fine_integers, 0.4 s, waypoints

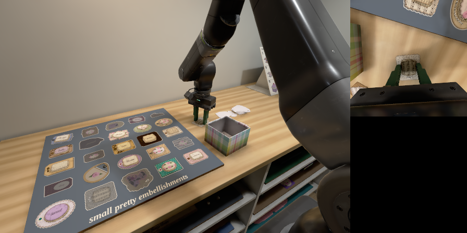R 609 -136 13, 0 0 -100, 94 34 0, 38. Base. Camera 85 276 403, 77 -41 -49, -48 -88 -1
60928,-13585,1290,-17988,-25737,18,3765,0,0,0

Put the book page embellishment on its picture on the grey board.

60861,-13601,3230,-17999,-25746,18,3552,0,17,0
